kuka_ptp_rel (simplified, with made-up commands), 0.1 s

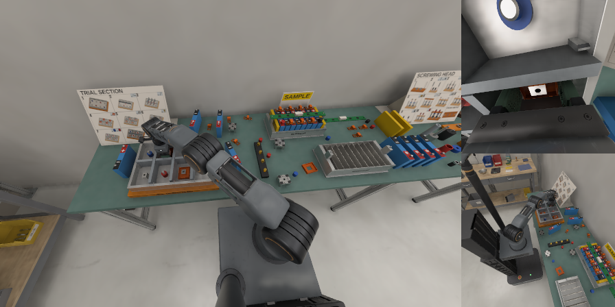R joints -45 70 44 0 66 -45, 501 449 50, 0 0 -100, 100 0 0, 61. Torso joints 522. Base. Head -5 56. Camera 11 160 718, 56 -5 -83, -9 -100 0

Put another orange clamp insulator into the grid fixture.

GRIP(75.8)
